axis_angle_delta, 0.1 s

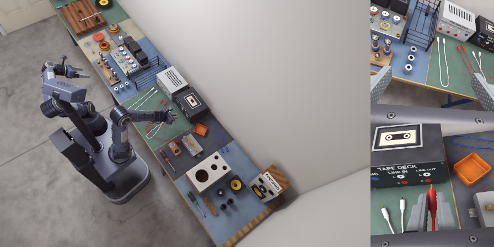R 513 -229 193, 71 -14 -69, -19 -98 1, 12. L 208 358 388, 76 -24 -61, -5 -95 31, 110. Base. Camera -70 -846 1779, 34 30 -89, 72 -69 4

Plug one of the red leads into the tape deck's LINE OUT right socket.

right position: 2.9 0.4 -4.2; rotation: 0.29 0.95 0.06 3.2; gripper: 0.0
left position: 0.0 0.0 0.0
base: 0.0 0.0 0.0
